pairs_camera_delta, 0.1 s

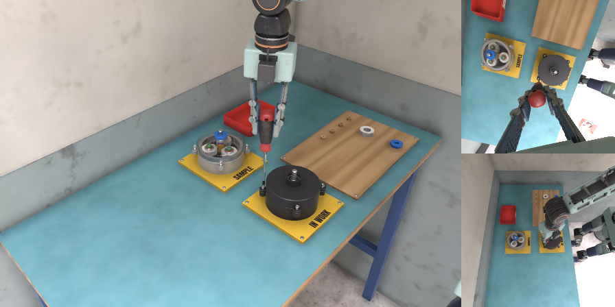R 78 -62 884, 0 80 60, 97 15 -20, 32. Base. Camera 1583, -1 -80 -60

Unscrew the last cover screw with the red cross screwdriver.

position x=+1 y=-1 z=+0 rotation rx=+0.3 ry=+22.6 rz=+17.0 grip=-31
